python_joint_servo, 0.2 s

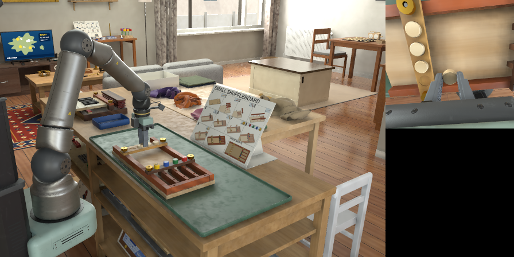R joints -19 22 -12 110 6 49 22, 502 76 105, 0 0 -100, -30 -95 0, 26. Torso joints 407. Base. Camera -511 -1002 693, 73 59 -34, 63 -78 0
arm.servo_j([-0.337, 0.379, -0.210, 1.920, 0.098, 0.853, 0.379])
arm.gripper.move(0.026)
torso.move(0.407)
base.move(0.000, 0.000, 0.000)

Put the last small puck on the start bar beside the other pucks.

arm.servo_j([-0.407, 0.401, -0.187, 1.902, 0.098, 0.847, 0.471])
arm.gripper.move(0.000)
